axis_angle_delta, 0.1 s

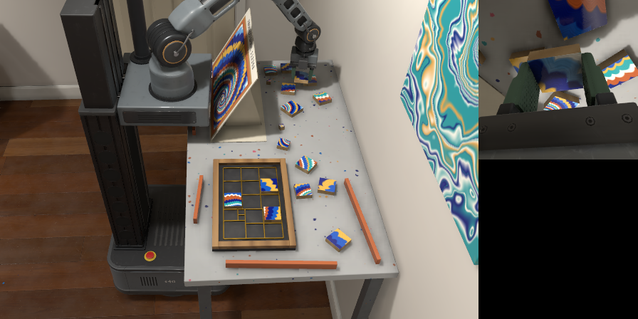R 511 214 884, 0 0 -100, 99 -17 0, 51. Base. Camera 262 -1329 2007, 1 70 -71, 100 0 1

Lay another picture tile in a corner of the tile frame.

position: -1.9 -6.1 0.0; rotation: -0.32 0.05 0.95 1.6; gripper: 4.5
base: 0.0 0.0 0.0
